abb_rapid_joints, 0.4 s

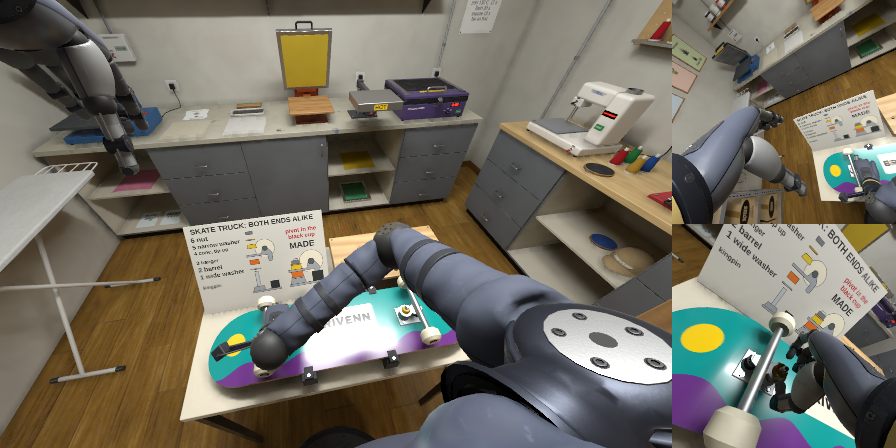R joints 62 15 -111 103 21 -91 121, 434 -23 956, 4 -2 -100, 95 -30 4, 23, tips 17 20 106, 17 74 108, 6 43 73, -10 40 65, -21 39 57. L joints 129 26 -83 101 93 -97 74, 468 49 1504, 0 0 -100, -100 0 0, 96, tips 15 12 123, 21 -106 124, 4 -106 125, -13 -107 122, -28 -104 102. Torso joints 914. Base. Camera 123 -38 1629, 64 -33 -70, -46 -89 0
T_ROB_R: MoveAbsJ [61.7,15.2,-110.7,103.2,20.7,-91.5,121.3], vmax, fine, tool0;
T_ROB_R: g_MoveTo 23.2;
T_ROB_R: Set_thumb [16.6,20.3,106.5];
T_ROB_R: Set_index [16.5,73.8,107.7];
T_ROB_R: Set_middle [6.5,43.3,73.0];
T_ROB_R: Set_ring [-9.9,40.1,64.7];
T_ROB_R: Set_little [-21.3,38.6,56.5];
T_ROB_L: MoveAbsJ [128.6,26.5,-83.0,100.6,92.9,-97.3,74.5], vmax, fine, tool0;
T_ROB_L: g_MoveTo 96.0;
T_ROB_L: Set_thumb [15.1,12.0,123.1];
T_ROB_L: Set_index [21.1,-105.6,124.2];
T_ROB_L: Set_middle [4.0,-106.2,125.3];
T_ROB_L: Set_ring [-12.5,-106.9,121.5];
T_ROB_L: Set_little [-28.1,-104.4,102.2];
Set_torso [913.7];
Set_base [0.0,0.0,0.0];

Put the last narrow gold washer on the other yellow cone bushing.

T_ROB_R: MoveAbsJ [65.9,24.5,-111.3,110.1,21.2,-88.7,119.6], vmax, fine, tool0;
T_ROB_R: g_MoveTo 23.5;
T_ROB_R: Set_thumb [16.6,20.0,107.3];
T_ROB_R: Set_index [16.7,73.1,107.8];
T_ROB_R: Set_middle [6.5,43.4,74.5];
T_ROB_R: Set_ring [-9.9,40.2,66.2];
T_ROB_R: Set_little [-20.6,38.0,57.8];
T_ROB_L: MoveAbsJ [128.6,26.1,-83.1,100.4,92.8,-97.3,74.6], vmax, fine, tool0;
Set_base [-0.1,0.0,0.0];
